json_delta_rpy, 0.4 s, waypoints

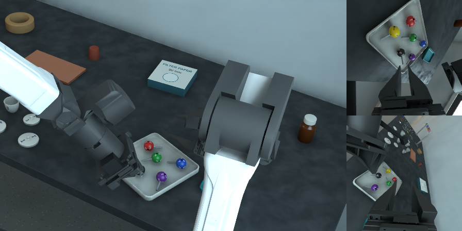R 468 -140 136, 40 82 -42, 76 -4 65, 38. L 410 -79 48, 24 -56 -79, 48 -64 60, 18. Camera -386 -380 852, 76 22 -61, 34 -94 8

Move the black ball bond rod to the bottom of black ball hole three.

{"right": {"position": {"x": -4.5, "y": 0.1, "z": -2.0}, "rotation": {"roll": 0.1, "pitch": -0.1, "yaw": 0.7}}, "left": {"position": {"x": -2.7, "y": 7.4, "z": 0.2}, "rotation": {"roll": -0.6, "pitch": 3.0, "yaw": 3.1}}}
